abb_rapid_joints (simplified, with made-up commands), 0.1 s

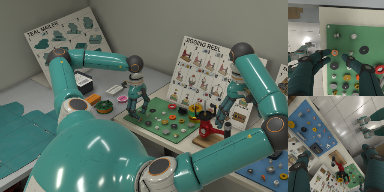R joints 133 67 -69 99 113 -106 -89, 482 -156 255, 1 0 -100, -90 43 0, 126, tips 0 -75 146, 12 74 147, -12 74 147. L joints 105 98 -81 112 -81 78 44, 464 374 39, 0 0 -100, 99 12 0, 27, tips 0 23 145, 12 -21 147, -12 -21 147. Torso joints 356. Base. Camera -537 -1011 1153, 51 69 -52, 77 -63 -8
T_ROB_R: MoveAbsJ [132.7,67.2,-68.7,98.8,113.2,-106.1,-88.5], v10, fine, tool0;
T_ROB_R: g_MoveTo 126.1;
T_ROB_R: Set_thumb [0.0,-74.9,145.6];
T_ROB_R: Set_index [11.5,73.6,146.7];
T_ROB_R: Set_middle [-11.5,73.6,146.7];
T_ROB_L: MoveAbsJ [104.7,98.4,-80.9,111.9,-81.2,77.6,44.4], v10, fine, tool0;
T_ROB_L: g_MoveTo 26.9;
T_ROB_L: Set_thumb [0.0,22.9,145.4];
T_ROB_L: Set_index [11.5,-21.1,146.8];
T_ROB_L: Set_middle [-11.5,-21.1,146.7];
Set_torso [356.1];
Set_base [0.0,0.0,0.0];

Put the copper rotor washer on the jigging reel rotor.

T_ROB_L: MoveAbsJ [102.8,97.9,-81.6,112.2,-82.6,75.3,44.8], v150, fine, tool0;
T_ROB_L: g_MoveTo 26.8;
T_ROB_L: Set_thumb [0.0,22.6,146.0];
T_ROB_L: Set_index [11.5,-22.0,146.7];
T_ROB_L: Set_middle [-11.5,-22.0,146.5];
Set_base [-0.2,0.1,0.0];
